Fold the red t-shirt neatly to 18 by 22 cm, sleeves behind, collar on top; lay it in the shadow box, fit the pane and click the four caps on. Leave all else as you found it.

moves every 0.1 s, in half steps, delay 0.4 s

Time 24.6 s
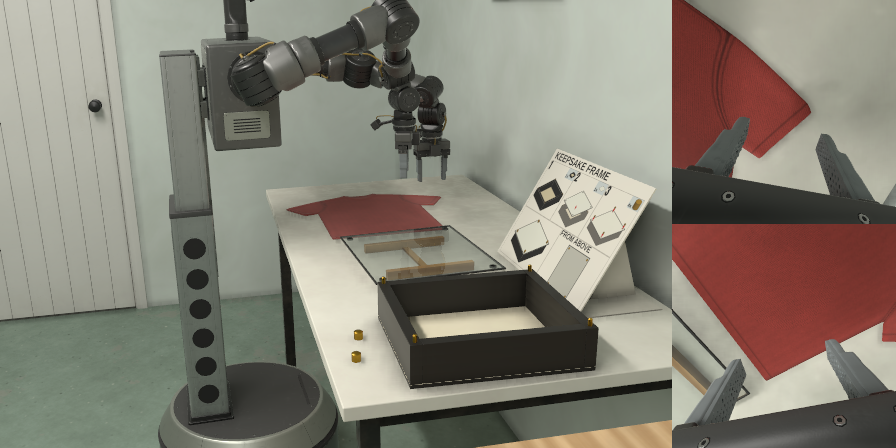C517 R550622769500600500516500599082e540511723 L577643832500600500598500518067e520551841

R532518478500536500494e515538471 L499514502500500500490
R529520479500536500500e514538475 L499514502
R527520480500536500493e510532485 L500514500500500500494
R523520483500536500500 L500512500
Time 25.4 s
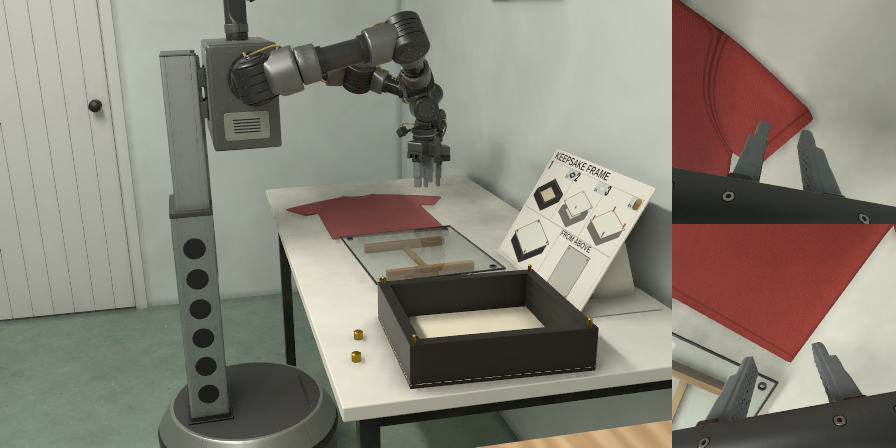C517 R563629759500600500562500579056e546524711 L578649832500600500598500518030e520556838

R512528490500534500494 L500512500
R510528491500532500500 L501512498
R508530495500532500495 L500512500
R506530496500530500500 L498512499
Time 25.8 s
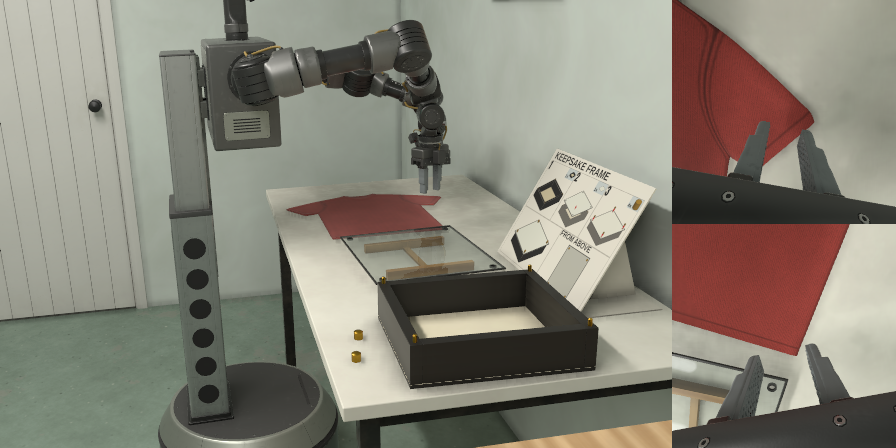C517 R567633757500600500577500563044e547528710 L578651832500600500598500518030e520558837

R503530497500528500497 L499510502
R501530498501526498500 L500510500e501504496
R500532500501524498500 L500510500
R500542500500520500500 L500508500
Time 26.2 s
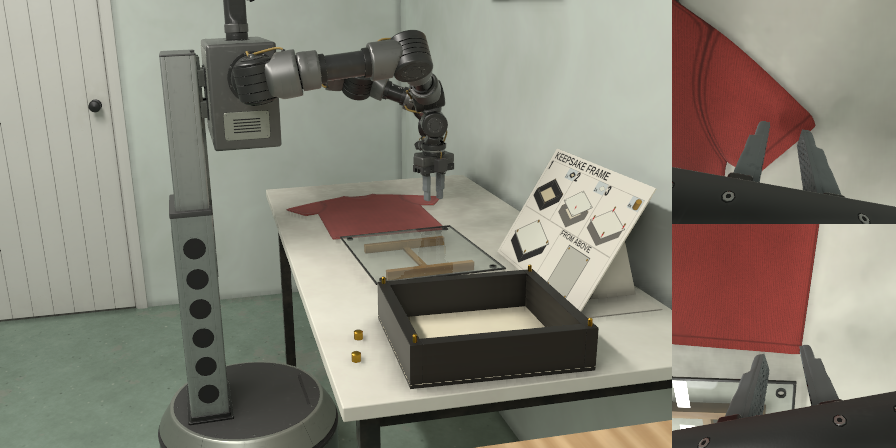C517 R569639755500600500589500545033e548534709 L578653832500600500598500518030e520560836

R500554500500516500500 L500506500
R500558500500512500500 L500506500
R500552500500510500500 L500506500
R500532500500506500500
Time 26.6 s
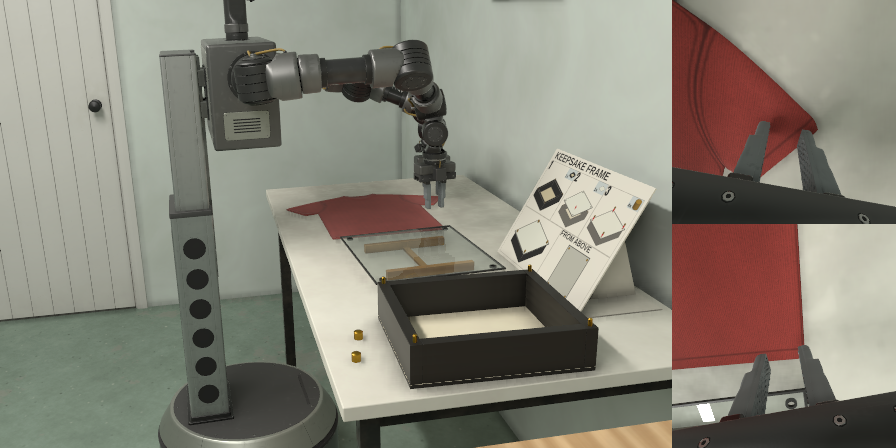C517 R570645755500600500596500528030e548540709 L578655832500600500598500518030e520561835

R500514500
hold
hold
R500500500 L500502500
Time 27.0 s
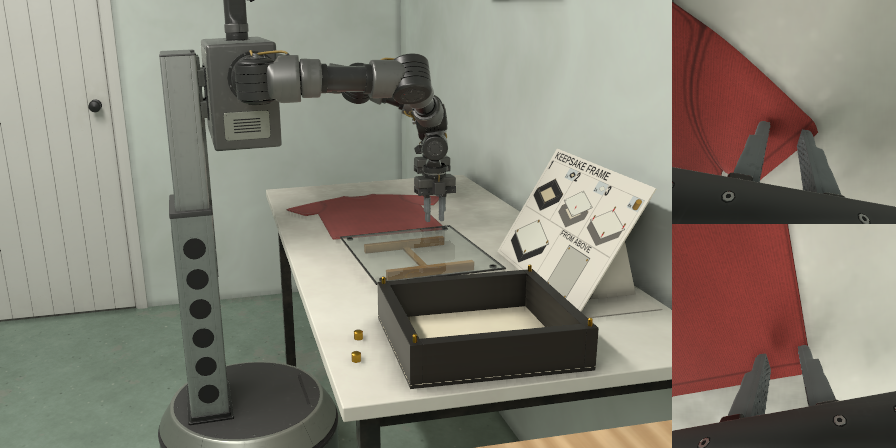C517 R570655755500600500598500519030e548548711 L578657832500600500598500518030e519562834

R500502500 L500504500
R500504500 L498506499
R500506500 L498506499
R500506500 L500508500
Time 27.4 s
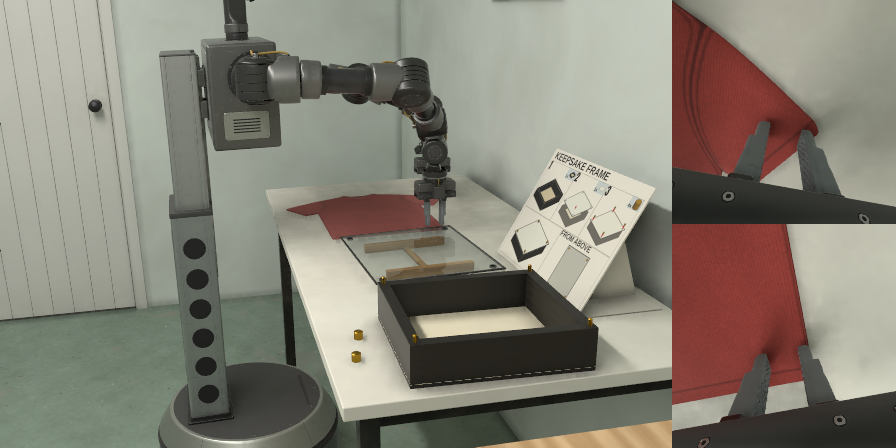C517 R570657755500600500598500518030e548550711 L578657832500600500598500518030e519563834

R500506500 L500508500
R498506499 L500506500
R498508499 L500506500
R500508500
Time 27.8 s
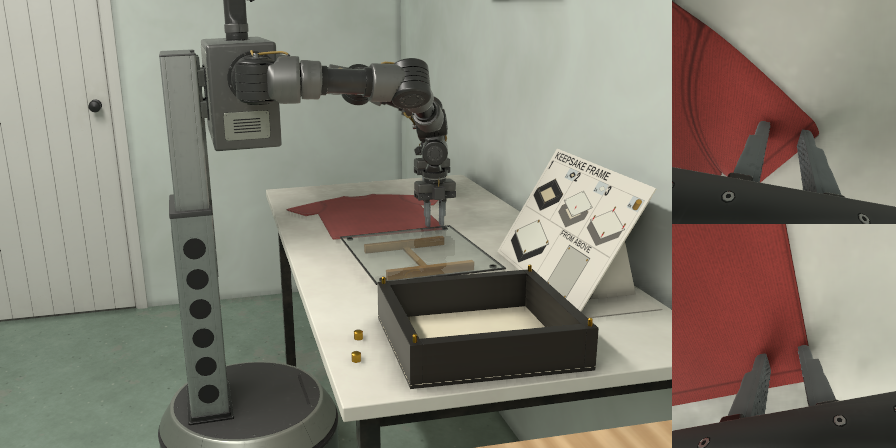C517 R570658755500600500598500518030e548551711 L578658832500600500598500518030e519564833

hold
hold
R500506500 L500508500
R498506499500500500495 L500508500499500502495
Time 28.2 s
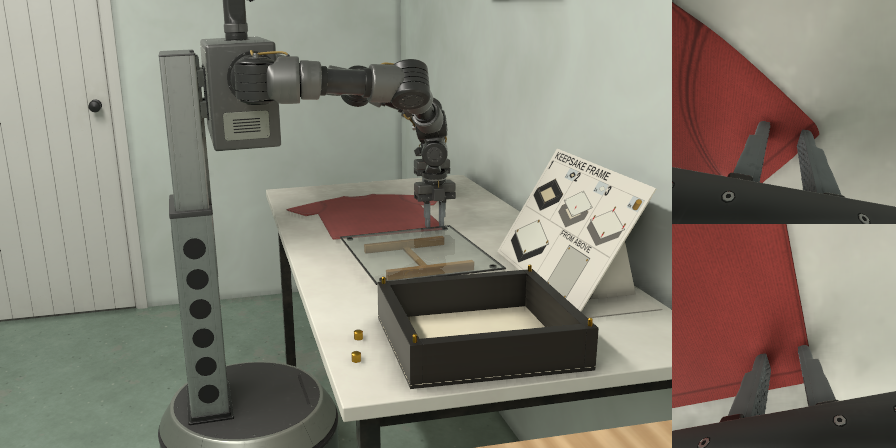C517 R570658755500600500598500518030e548551711 L578658832500600500598500518030e519564832

R496506500 L498506499
R496506500500500500490 L496506499500500500490
R496506499 L494506500
R496506499500500500497 L494506500500500500497
R494506498 L492506499
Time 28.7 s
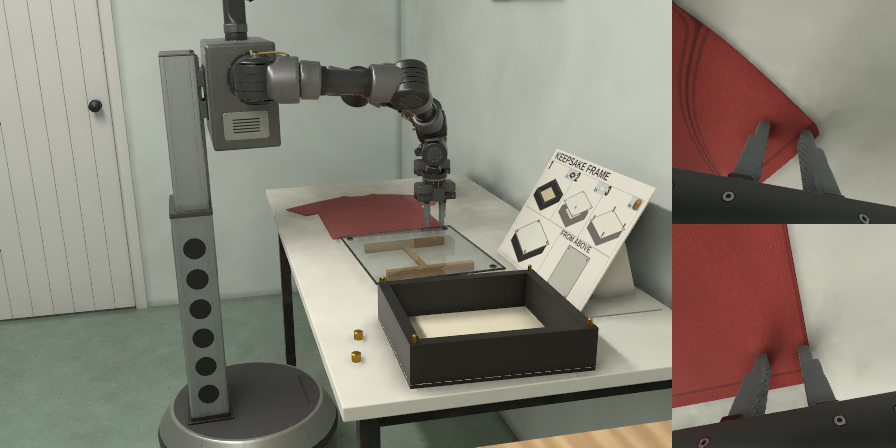C517 R569658755500600500598500518025e548551711 L578658832500600500598500518025e519565832

R494506498500500500497 L494508500499500502497
R494506500 L492506499
R494506500500500500496 L494506500499500502496
R494506500 L492506499
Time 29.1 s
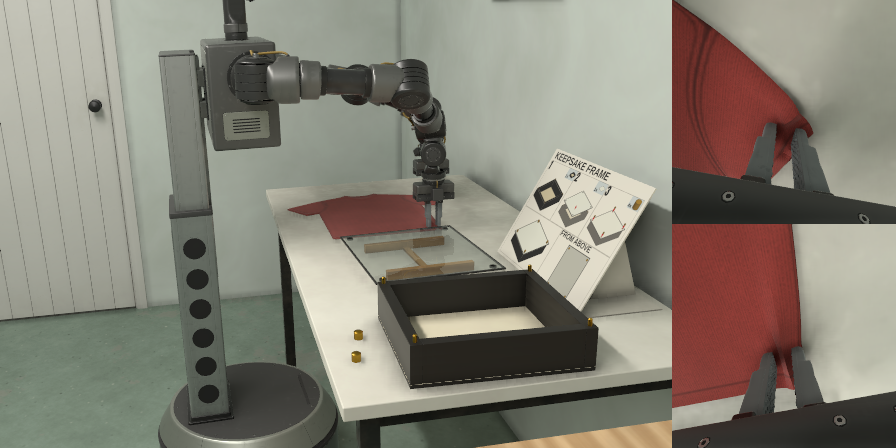C517 R569658755500600500598500518017e548551711 L577658832501600500598499518017e519563835

R494508498499500502497 L494508500500500500497
R494506498 L492506499
R494506498499500502497 L492506499499500502497
R493506497
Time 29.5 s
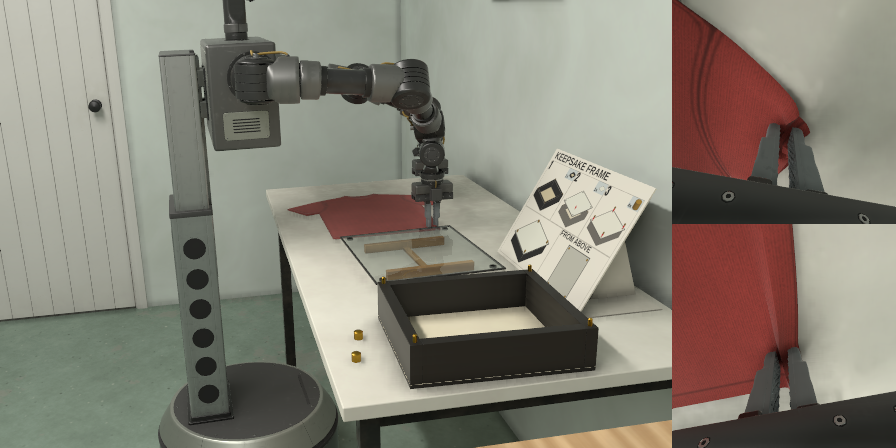C517 R568658755501600500598499518010e548551710 L576658831500600500598500518011e519563837

R494508498500500500500 L496508500
hold
R496506499 L496506499
hold
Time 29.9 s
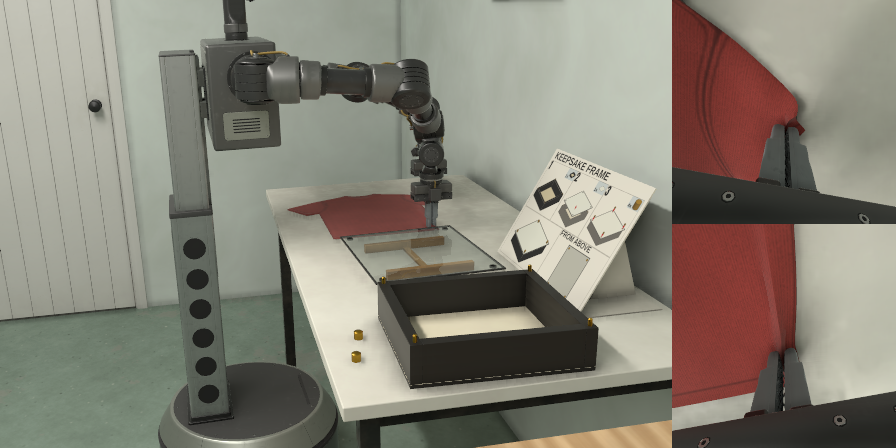C517 R567658755500600500598500518004e548551710 L575658831500600499598500518002e519562839

hold
hold
R498502499 L496496500
R498496499 L496484500500500500500
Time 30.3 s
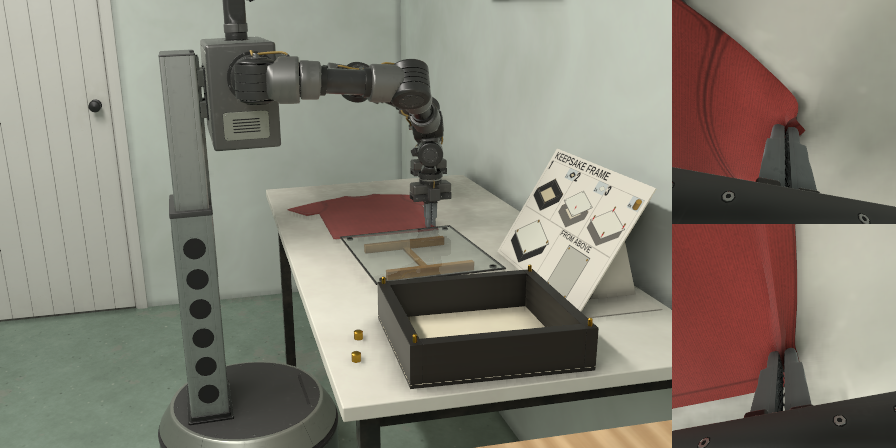C517 R567658754500600500598500518004e548551710 L575658831500600499598500518002e519562839

R496490499 L496472500
R496486499501500498500 L494462498501500498500
R494482498500500496500 L490458498
R493480497500500496500 L488456498501500496500
R490480498500500494500 L484456498500500494500
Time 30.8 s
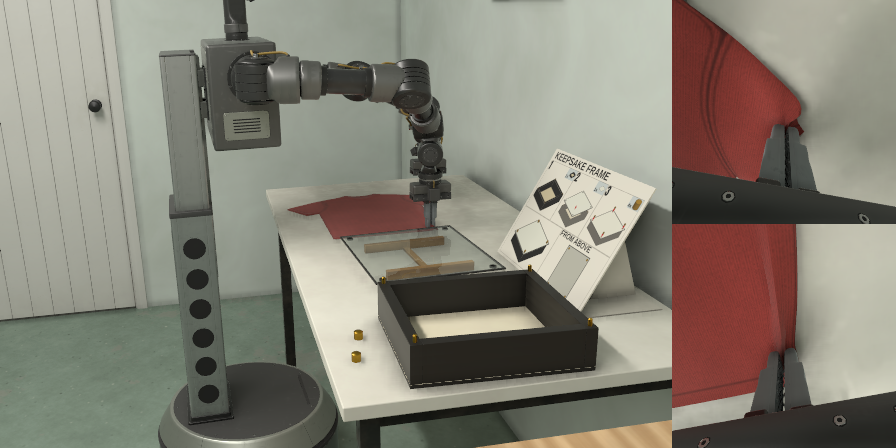C517 R566658754500600500598500518004e548550709 L574657831500600500598500518002e519559842

R490480498502500494500 L480454497500500494500
R485480499503500493500 L472452494501500492500
R484478498502500490500 L469452492501500492500
R481480495502500488500 L462456494502500490500
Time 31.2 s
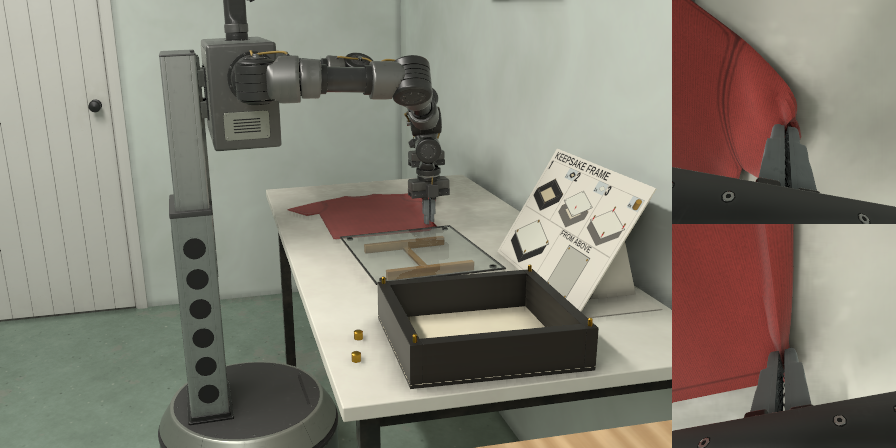C517 R565655754502600500598498518004e548547707 L572649831502600500598498518002e518552850

R478482496502500488500 L458458493502500488500
R478484496501500485500 L452462492503500486500
R478484496501500485500 L450464492503500486500e478472547
R478486496502500484500 L446470490501500485500e478472541
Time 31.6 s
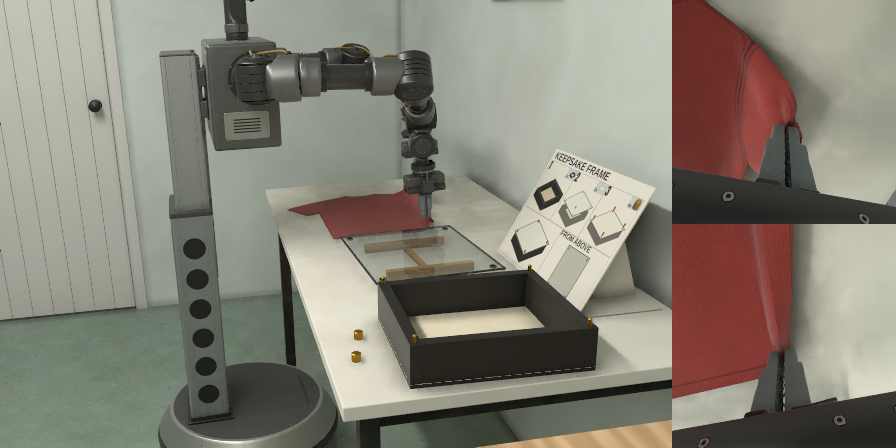C517 R563651754507600501598493517004e549545705 L568641830507600501598493518002e516547859

R478488496504500484500 L442474489502500484500
R476494495503500482500 L436484489504500484500
R481492495503500482500 L438486489504500484500
R482496495503500482500 L437496487502500484500
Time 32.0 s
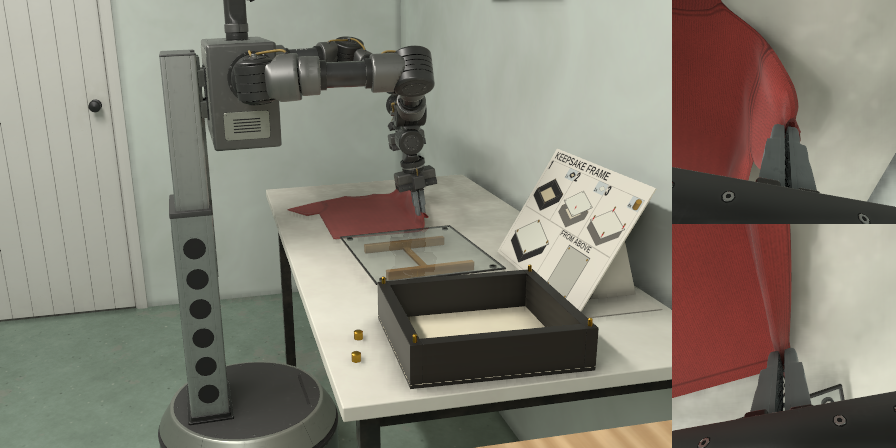C517 R559647753517598503597483517004e549541702 L558632828517598503597482518002e511540870

R485498499505500482500 L436502489503500482500
R487502499503500482500 L437510487505500482500e508492486
R488506498503500482500 L438516487504500484500e515486471
R491508496502500484500 L442520489504500484500e521496461
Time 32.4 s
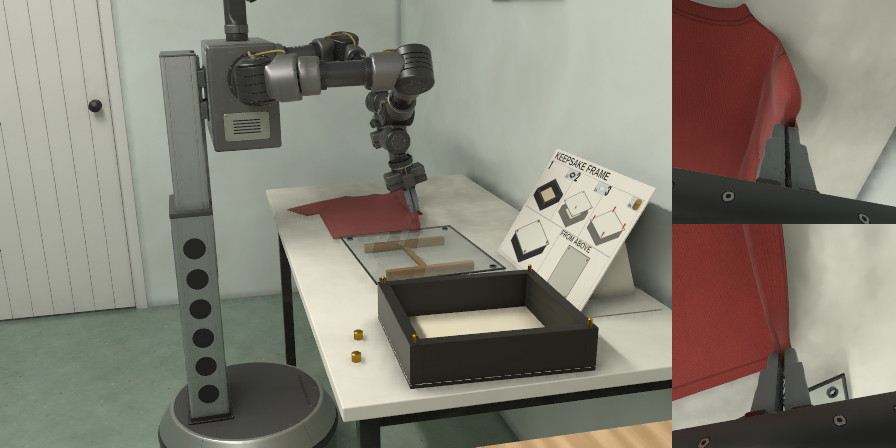C517 R555646752527596505595472517004e549541703 L548629826527596505595472517002e508538874

R493510497504500484500e499528513 L444526490504500484500e523516457
R496512499504500484500e499534508 L450532492503500486500e530520443
R497514501503500486500e498540506 L456538492502500488500e534516427
R498514499502500488500 L460538493504500489500e537514409
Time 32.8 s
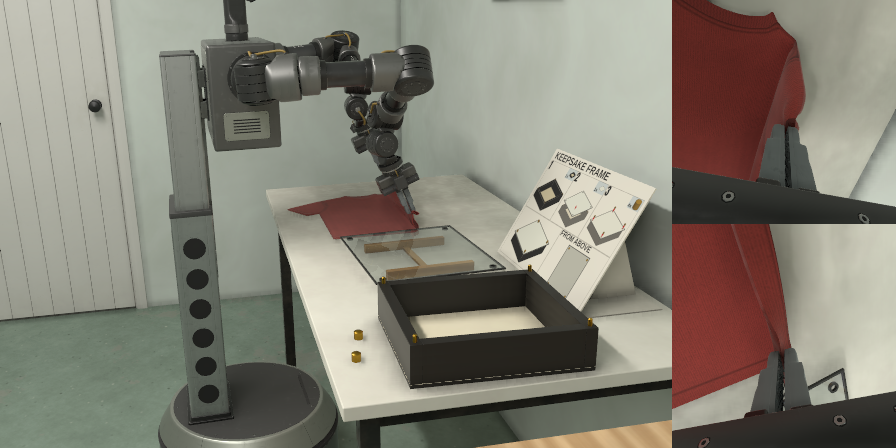C517 R552646752540592507590460516004e549543706 L534631824540592507590460517002e510537871

R500514500502500488500 L464538493504500489500e534520399
R500516500502500490500 L470540495504500491500e528534410
R500518500501500492500 L476542495501500492500e516544423
R500516500500500494500 L480542497500500494500e516540429
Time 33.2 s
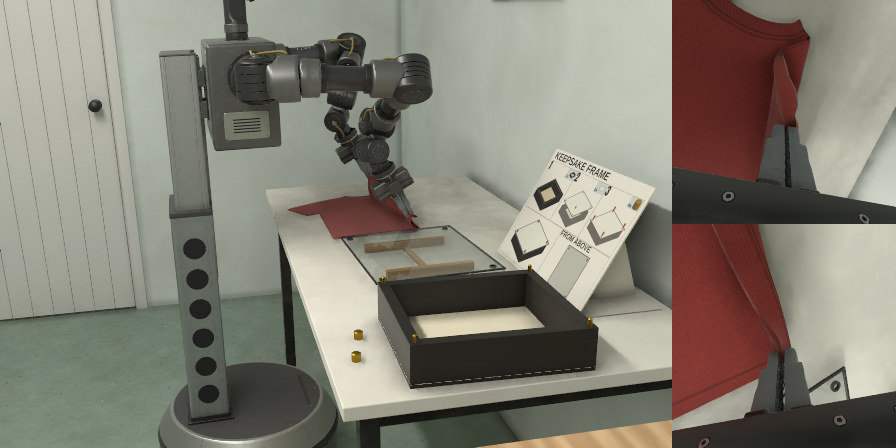C517 R551648752548587509586451515004e548550708 L525637822548587508586451516002e516541858

R502512501500500494500 L486538497e509524431
R500514500 L490536498501500496500e505528446
R498516499 L492536499
R500512500501500498500 L494530500
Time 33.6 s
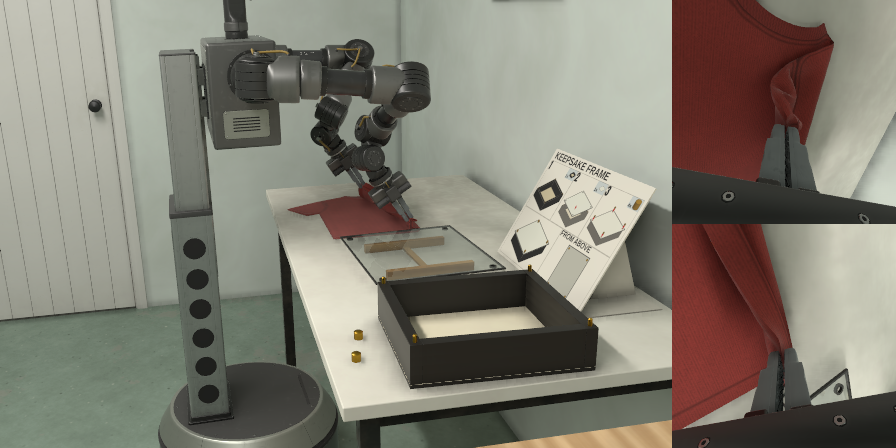C517 R551651751553584510583446515004e548553710 L520644821553584510583446515002e519546846

R500512500e498522489 L497530501
Re498516489 L497518501501500498500
hold
hold
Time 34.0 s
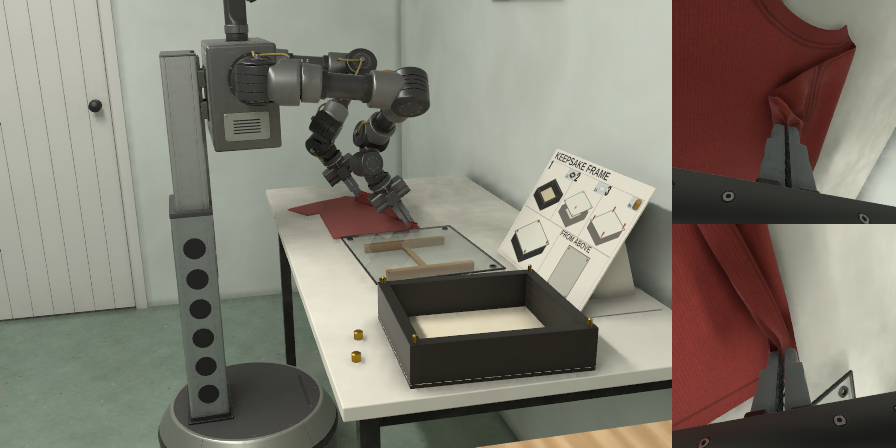C517 R551654751555583510582444515004e547556711 L518651821555583510582444515002e521552836

hold
hold
hold
R500500500500500500510 L502498501500500500510
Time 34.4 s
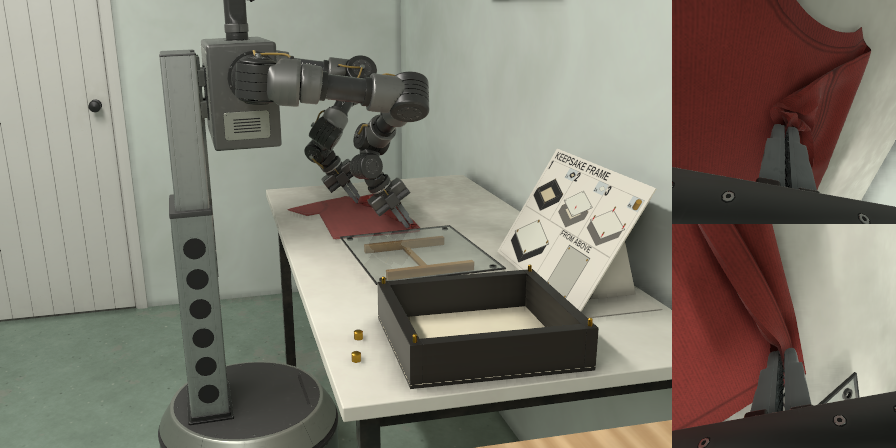C517 R551655752555583510581444515004e547558709 L517655821556583510581444515002e520557835

R500498500500500500520 L501498498500500500522
R498496499 L498496499
R496496500 L494496498
R490496498 L492496499
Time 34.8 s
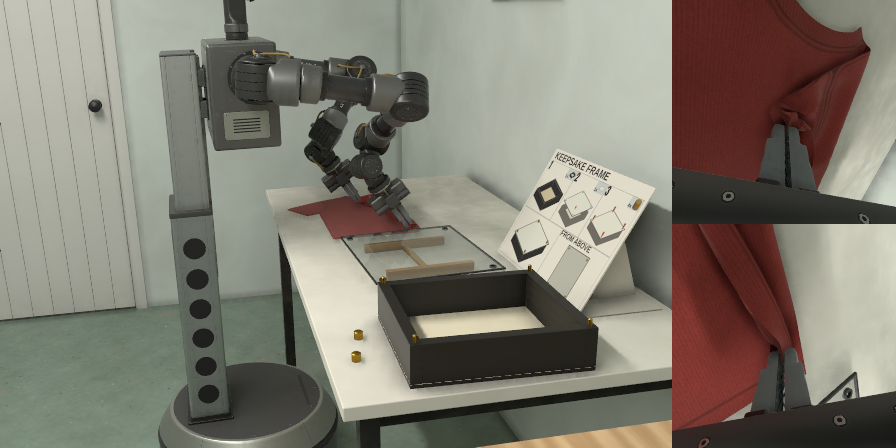C517 R551655752555583510581444515004e547558709 L517655821556583510581443515002e520556835

R486496497 L488496498
R482492495499500502500 L482494497499500504500
R480490497499500508500 L478490496499500508500
R477484498496500516503 L477484498498500516500
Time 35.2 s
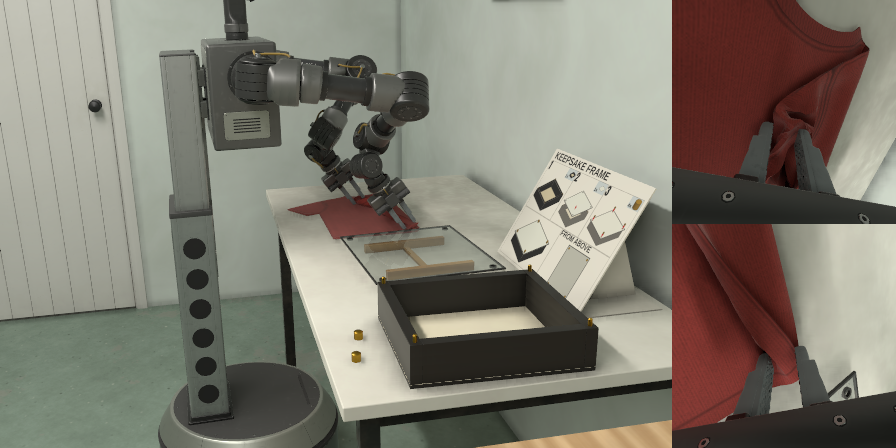C517 R551655751555583510581444514024e547558710 L517655821556583510581444515024e520556834

R477480498496500522500 L477480498496500522503
R480474497494500528500 L479474499494500528500
R482472495494500532500 L480472497494500532500
R482468497493500536500 L482466495493500536500e471458617
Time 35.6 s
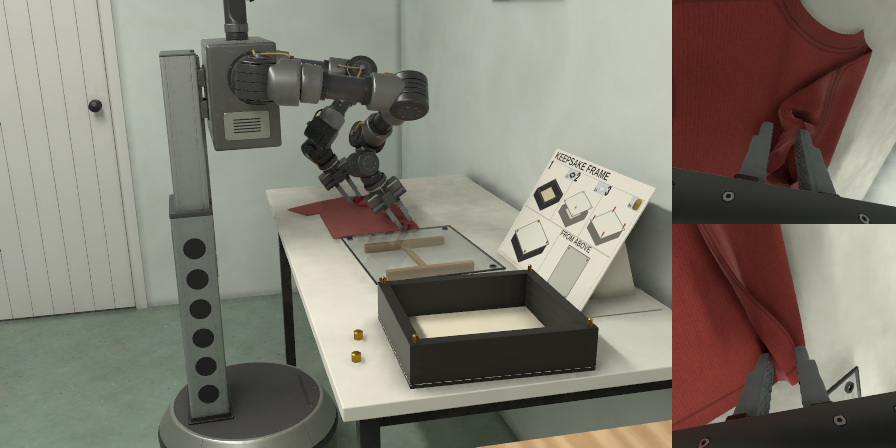C517 R547653751553584510583446515024e547556710 L513653820553584510583446515024e521554834

R482466497494500538500 L483464494492500538500e466472611
R484462498493500536500 L484462496492500538500
R485462499494500534503 L486462497493500536500
R490456498494500532500 L491456496492500531503
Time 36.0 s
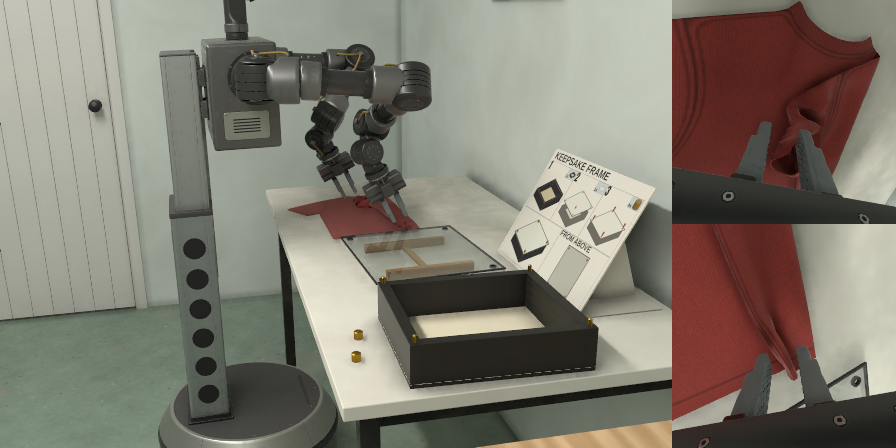C517 R543648750536593506591463517027e549549704 L509648820536593507591463517027e518545853

R493456497496500528500 L493456497494500528500
R494454498497500520500 L494454498495500519500
R496456499497500514500 L496456500497500514500
R498470499 L497470501
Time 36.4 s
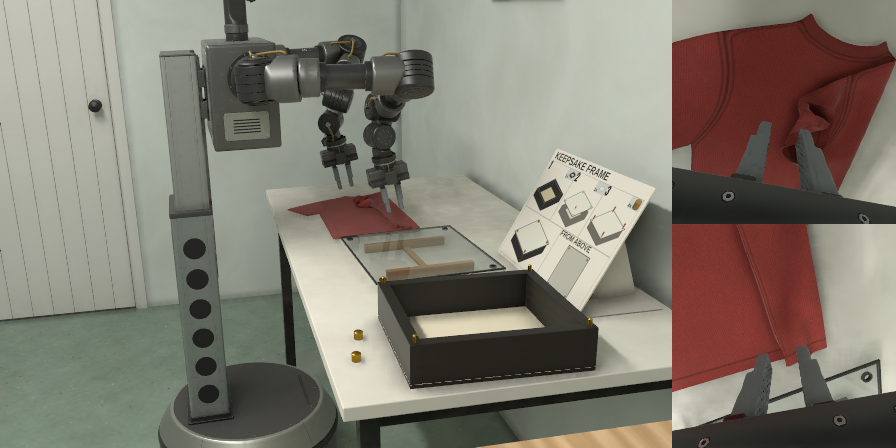C517 R541642750517599502597483518027e549543700 L507642819516599503597484518027e513540865

hold
hold
L501500498
hold
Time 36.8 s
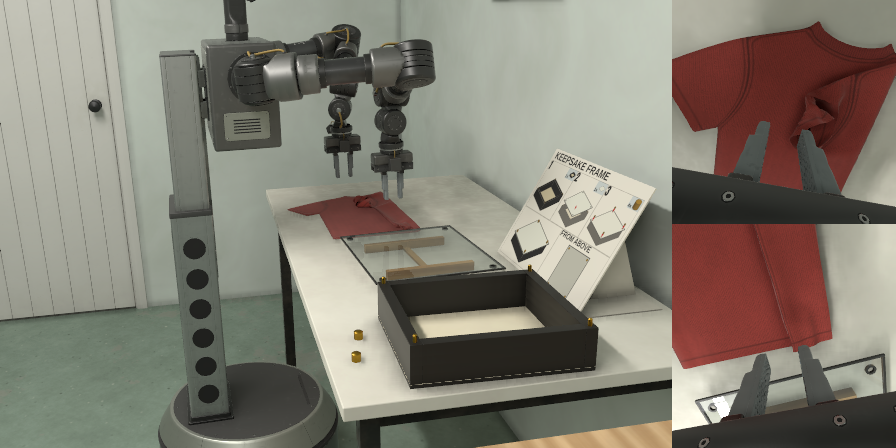C517 R539634749502600500598498518030e549536697 L505633819501600500598499518030e510532871

L510502502500500500496
L526508504
L547518505500500500493
L561526504
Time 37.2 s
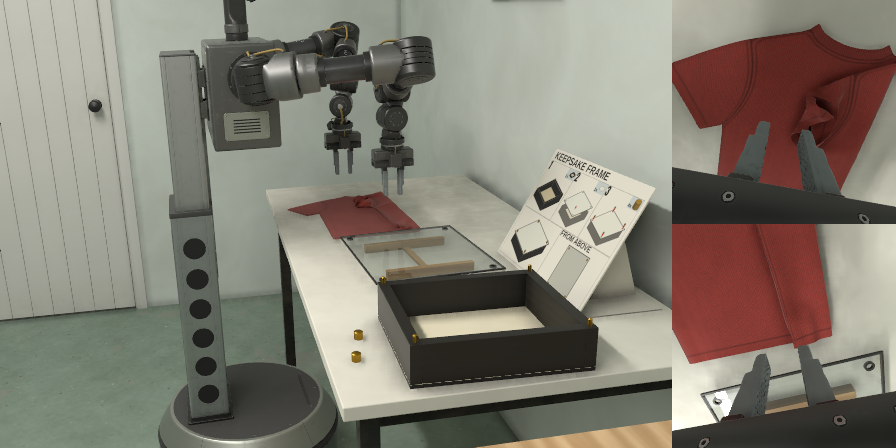C517 R539632749500600500598500518030e548535696 L505632819500600499598500518030e509531871

L569532505500500500493e507518494
L571540505
L570546507500502500496
L566552508
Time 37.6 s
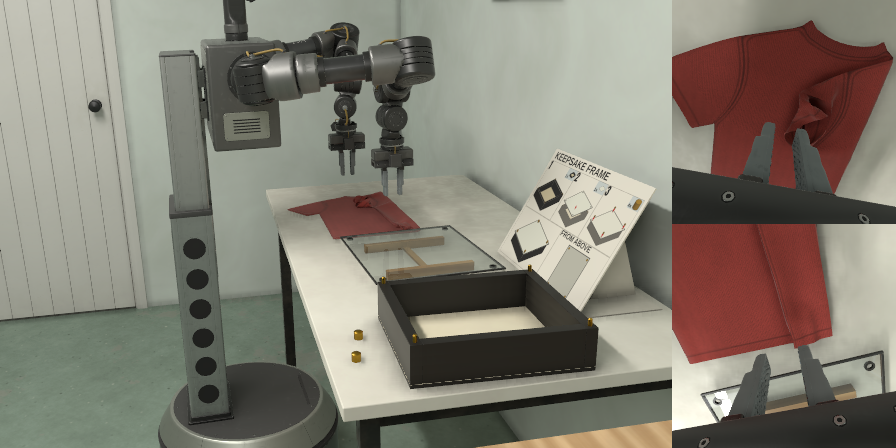C517 R539632749500600500598500518030e548535696 L511634819500600500598500518019e509533871

L562554506
L555558506
L537558503
L514554503
